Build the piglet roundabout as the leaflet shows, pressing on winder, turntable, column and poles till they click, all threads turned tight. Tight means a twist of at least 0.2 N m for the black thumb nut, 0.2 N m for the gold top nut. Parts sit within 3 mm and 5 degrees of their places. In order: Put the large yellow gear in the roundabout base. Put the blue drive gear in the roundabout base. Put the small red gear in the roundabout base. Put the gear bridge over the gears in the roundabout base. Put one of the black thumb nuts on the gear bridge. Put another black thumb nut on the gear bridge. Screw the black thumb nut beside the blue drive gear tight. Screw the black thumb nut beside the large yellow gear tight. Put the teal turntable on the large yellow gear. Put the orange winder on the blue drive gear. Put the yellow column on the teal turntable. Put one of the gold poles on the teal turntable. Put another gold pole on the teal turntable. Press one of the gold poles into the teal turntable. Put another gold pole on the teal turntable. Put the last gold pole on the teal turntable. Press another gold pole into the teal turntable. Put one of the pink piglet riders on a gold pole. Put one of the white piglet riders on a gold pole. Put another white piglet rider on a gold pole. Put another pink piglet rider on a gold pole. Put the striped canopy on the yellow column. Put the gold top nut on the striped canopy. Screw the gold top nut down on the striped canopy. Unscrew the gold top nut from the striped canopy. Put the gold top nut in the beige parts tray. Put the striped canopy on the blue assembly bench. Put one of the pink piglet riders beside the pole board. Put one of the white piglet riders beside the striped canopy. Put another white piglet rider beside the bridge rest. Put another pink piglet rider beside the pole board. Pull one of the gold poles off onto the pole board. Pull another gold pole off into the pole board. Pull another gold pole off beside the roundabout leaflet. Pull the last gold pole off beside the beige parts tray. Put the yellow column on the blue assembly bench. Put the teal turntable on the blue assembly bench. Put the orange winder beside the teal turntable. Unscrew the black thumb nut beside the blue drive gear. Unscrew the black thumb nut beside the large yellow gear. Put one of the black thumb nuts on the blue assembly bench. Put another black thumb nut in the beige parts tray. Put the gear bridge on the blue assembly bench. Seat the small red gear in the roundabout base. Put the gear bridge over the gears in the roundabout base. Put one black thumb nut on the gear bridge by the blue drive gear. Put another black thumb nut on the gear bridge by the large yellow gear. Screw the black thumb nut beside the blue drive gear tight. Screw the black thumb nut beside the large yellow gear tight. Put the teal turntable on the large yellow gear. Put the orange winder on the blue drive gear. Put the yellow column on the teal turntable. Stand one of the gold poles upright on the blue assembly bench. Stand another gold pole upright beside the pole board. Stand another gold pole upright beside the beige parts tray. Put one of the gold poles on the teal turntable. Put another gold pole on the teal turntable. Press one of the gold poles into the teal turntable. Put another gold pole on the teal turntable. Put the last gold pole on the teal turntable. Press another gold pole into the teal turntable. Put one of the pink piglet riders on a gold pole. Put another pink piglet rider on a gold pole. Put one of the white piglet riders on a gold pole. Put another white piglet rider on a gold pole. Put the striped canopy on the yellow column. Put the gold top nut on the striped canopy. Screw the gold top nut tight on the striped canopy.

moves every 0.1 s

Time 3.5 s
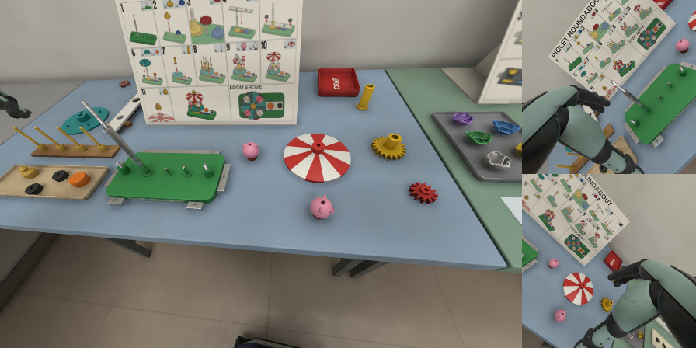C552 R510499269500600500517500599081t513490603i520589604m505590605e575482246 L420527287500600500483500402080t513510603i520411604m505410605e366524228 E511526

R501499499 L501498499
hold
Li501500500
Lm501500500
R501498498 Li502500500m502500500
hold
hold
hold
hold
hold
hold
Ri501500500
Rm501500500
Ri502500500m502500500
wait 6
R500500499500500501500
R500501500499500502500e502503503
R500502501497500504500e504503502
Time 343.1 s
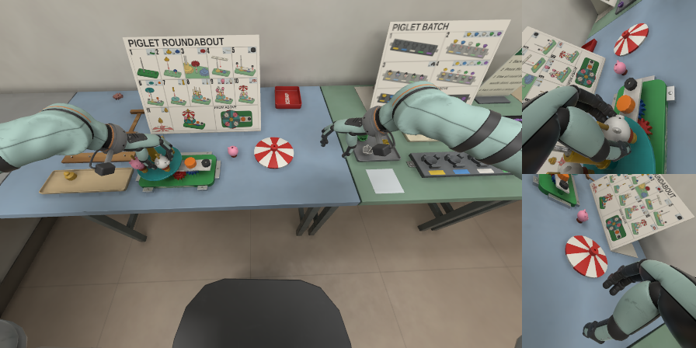C557 R551598334500600500430500571051t513508605i520571605m505571606e621556268 L431603327499600499437499422030t512484605i520441605m505441605e369544255 E501546

L501499499500467500500t500494499i500501500m500502499
L500499499500467500500t501489498i500502500m500504499
L500498499501467500500t501490498i499503499
L500498499501466500500i499505499m500506498
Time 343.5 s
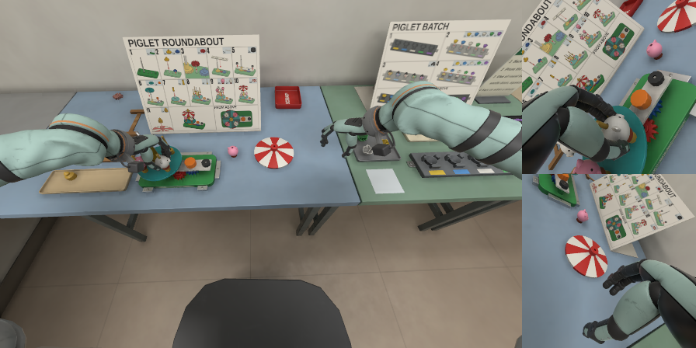C557 R551598334500600500430500571051t513508605i520571605m505571606e621556268 L431603326500600499483499401028t513481605i520440605m505441605e369545256 E501546

L500498500501469501500
L500498500500481501500
Lt501491498
L500499498500499500500
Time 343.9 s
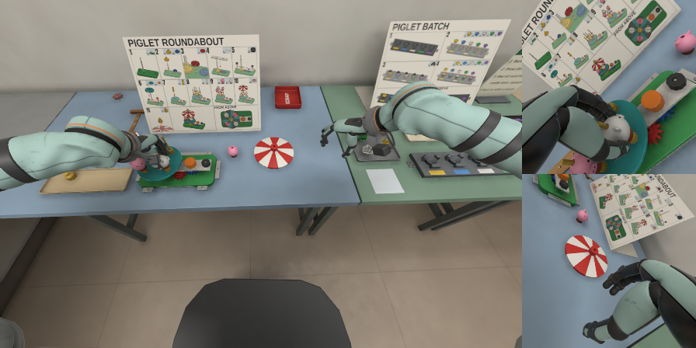C557 R550598334500600500430500571051t513508605i520571605m505571606e621556268 L431603327500600499506499400027t513482605i520441605m505442605e371548260 E501546

hold
L500498499
L500498499500499501500
L500499499500496500500
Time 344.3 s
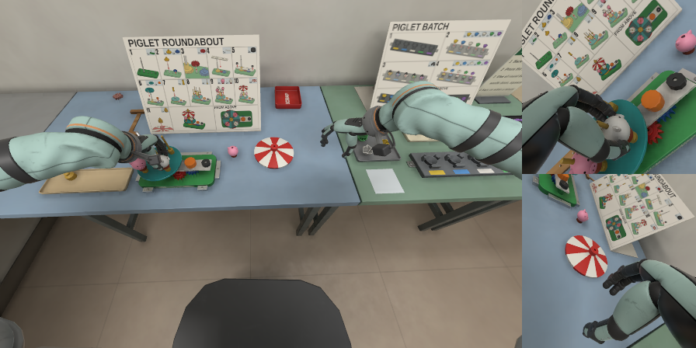C557 R551598334500600500430500571051t513508605i520571605m505571606e621556268 L431603326500600500508500400027t513482604i520441605m505442605e371548260 E501546

L500499499500493500500
L500498499500495500500
hold
hold
Lt500495499i500502499m500503499
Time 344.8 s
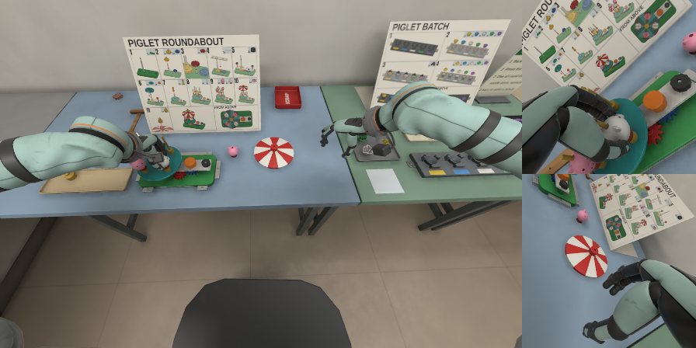C557 R551598334500600500430500571051t513508605i520571605m505571606e621556268 L431603326500600499513499401027t513482604i520441605m505442605e372549261 E501546

Lt499500500i500501500m500501500
Lt500501500i500499500m500499500
Lt500501500i500498500m500498500
Lt500502500i500497500m500497500
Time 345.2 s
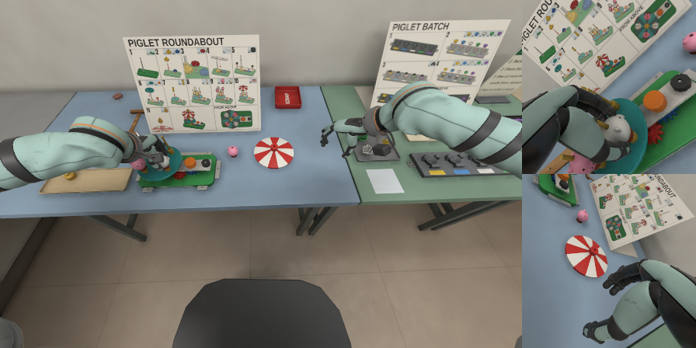C557 R551598334500600500430500571051t513508605i520571605m505571606e621556268 L431603326500600499513499401031t513484605i520440605m505441605e372549261 E501546

Lt500503500i500497500m500497500
Lt500508500i500492500m500491500
Lt500508500i500491500m500490500
Lt500506500i500493500
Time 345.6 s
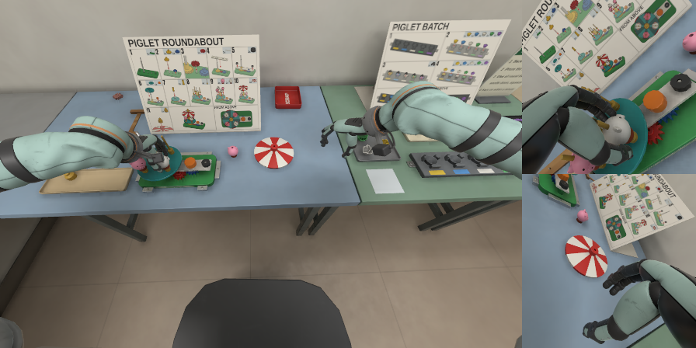C557 R551598334500600500430500571051t513508605i520571605m505571606e621556268 L431603326500600499513499401044t513490605i520432605m505433605e372549261 E501546

hold
Lm500499500
hold
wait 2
L500491499
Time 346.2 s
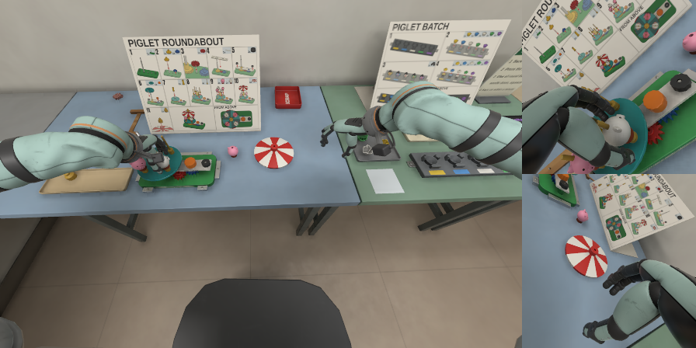C557 R551598334500600500430500571051t513508605i520571605m505571606e621556268 L431603326500600499513499401050t513492605i520429605m505429605e372549261 E501546

L500478499
L503472500500502500500
L508474503500506500500
L514484507500510500500
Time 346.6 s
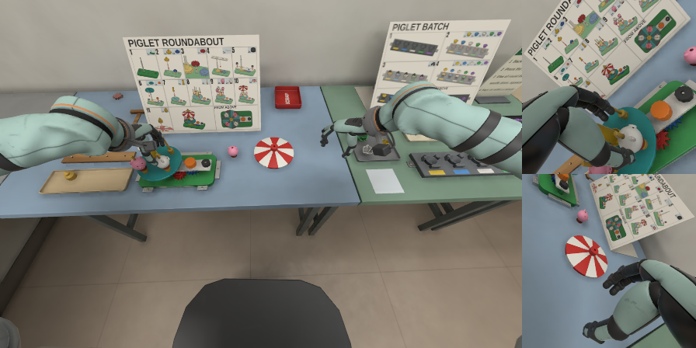C557 R551598334500600500430500571051t513508605i520571605m505571606e621556268 L432593327500600500509500400051t513492605i520429605m505429605e372544262 E501546

L519497510500514500500
L522505512500517500500
L522508512500518500500
L522508511500517500500
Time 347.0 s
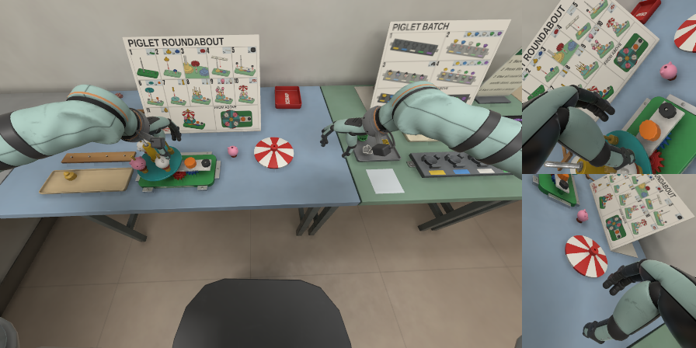C557 R550598334500600500430500571051t513508605i520571605m505571606e621556268 L441594332499600499485499401051t513492605i520429605m505429605e375549268 E501546

L523507511501517500500
L523507511501518499500
L523507512500517499500
L522507512500517500500
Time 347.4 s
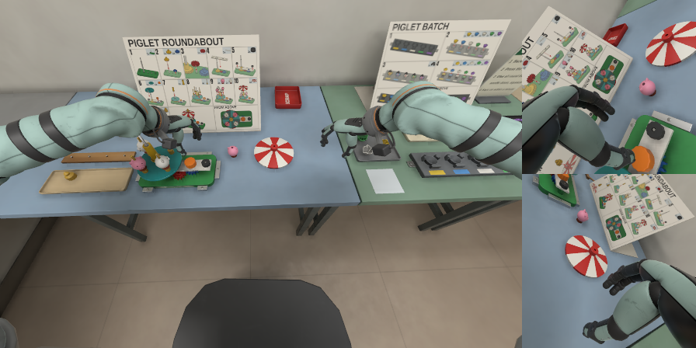C557 R551598334500600500430500571051t513508605i520571605m505571606e621556268 L452598338499600499459499409051t513492605i520429605m505429605e381556275 E501546

L522507512501517500500
L522508511501517499500
L522508511500517499500
L522507511500518500500
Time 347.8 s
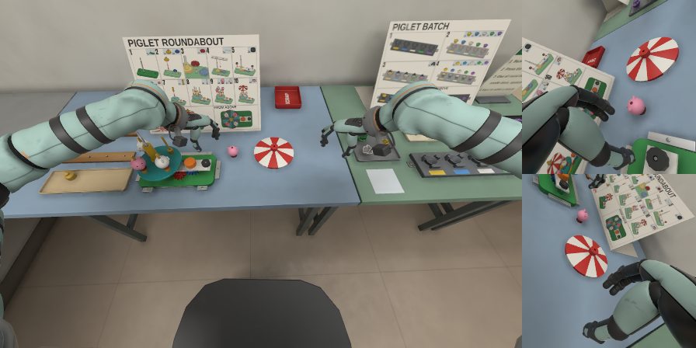C557 R550598334500600500430500571051t513508605i520571605m505571606e621556268 L462602344499600499437499423051t513492605i520429605m505429605e388561282 E501546

L523507511501518500500
L523507512501517500500
L522507512500517500500
L519509509500515499500
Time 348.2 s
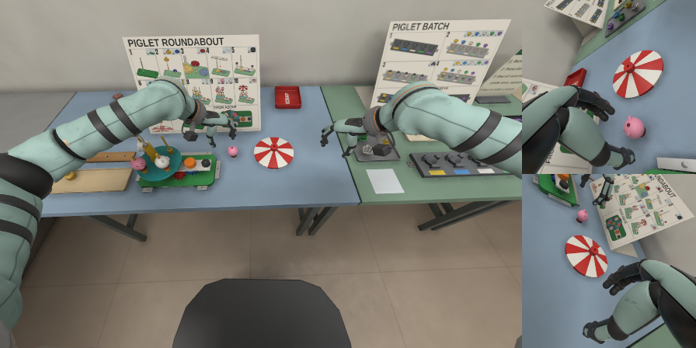C557 R550598334500600500430500571051t513508605i520571605m505571606e621556268 L472606349499600499418499443051t513492605i520429605m505429605e398566289 E501546

L513512506501510499500
L507511503501506500500
hold
hold
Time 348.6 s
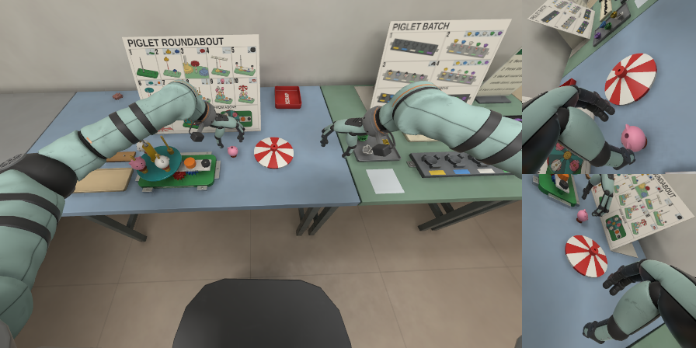C557 R550598333500600500430500571051t513508605i520571605m505571606e621556268 L476611351499600499412499452051t513492605i520429605m505429605e402569291 E501546

hold
hold
hold
L499499500
hold
